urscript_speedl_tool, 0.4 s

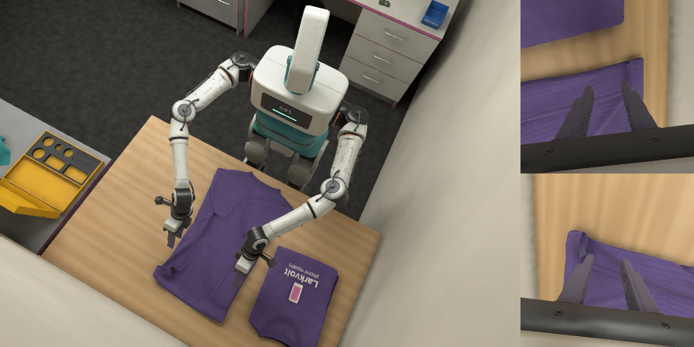R -214 1535 395, -18 92 -34, 43 39 81, 44. L 38 1534 245, -22 89 -40, -42 -45 -79, 44. Base. Camera 2456, 7 91 41, 100 -8 0

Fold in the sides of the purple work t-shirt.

speedl(in_tool([0.000, 0.000, 0.000, 0.00, 0.00, 0.00]), a=5) # right
rq_move(167) # right
speedl(in_tool([0.000, 0.000, 0.000, 0.00, 0.00, 0.00]), a=5) # left
rq_move(167) # left
set_base([-0.259, 0.000, 0.004])
